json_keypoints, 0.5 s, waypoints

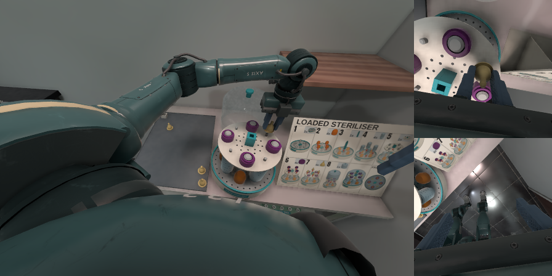R 404 -214 357, 0 0 -100, 0 -100 0, 110. L 523 77 248, 0 0 -100, 49 -87 0, 27. Base. Head 36 49. Camera 93 46 596, 53 39 -75, 59 -80 0
{"right": {"points": [404.5, -214.2, 477.5, 404.4, -149.0, 357.6, 404.3, -279.0, 357.4]}, "left": {"points": [522.9, 76.9, 368.2, 534.1, 56.4, 248.2, 511.3, 97.0, 248.2]}, "base": [0.0, 0.0, 0.000], "head": [0.636, 0.850]}

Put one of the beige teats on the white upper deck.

{"right": {"points": [404.2, -213.5, 477.4, 404.1, -148.4, 357.4, 404.1, -278.4, 357.3]}, "left": {"points": [523.5, 75.8, 354.1, 534.1, 56.3, 234.2, 513.0, 93.9, 233.9]}}
